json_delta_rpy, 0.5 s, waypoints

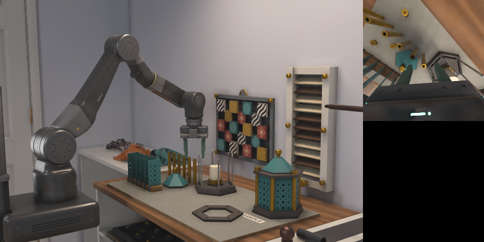R 648 25 957, 0 0 -100, 75 -66 0, 58. Base. Camera -364 -1486 1325, 53 84 -12, 85 -53 -1

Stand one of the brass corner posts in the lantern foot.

{"arm": {"position": {"x": 0.3, "y": 0.3, "z": -28.0}}, "base": {"forward": -0.1, "left": 0.0, "turn_left": 0.0}}
